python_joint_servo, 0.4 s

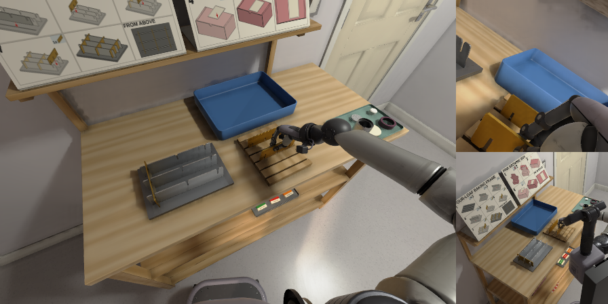R joints 86 72 82 102 -73 -33 -1, 525 -189 75, -2 36 -93, 91 39 13, 0, tips 12 33 105, 21 43 106, 4 44 105, -8 34 49. Torso joints 782. Base. Head -4 53. Camera 126 -7 587, 60 -4 -80, -7 -100 0
arm.servo_j([1.506, 1.259, 1.426, 1.772, -1.276, -0.580, -0.010])
arm.gripper.move(0.000)
arm.move_thumb(0.012, 0.033, 0.105)
arm.move_index(0.021, 0.043, 0.106)
arm.move_middle(0.004, 0.044, 0.105)
arm.move_ring(-0.008, 0.034, 0.049)
torso.move(0.782)
base.move(0.000, 0.000, 0.000)
head.move(-0.067, 0.920)

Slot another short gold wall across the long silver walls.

arm.servo_j([1.619, 1.415, 1.460, 1.930, -1.219, -0.740, -0.033])
arm.gripper.move(0.001)
arm.move_thumb(0.014, 0.051, 0.097)
arm.move_index(0.018, 0.035, 0.102)
arm.move_middle(0.004, 0.036, 0.101)
arm.move_ring(-0.009, 0.035, 0.048)
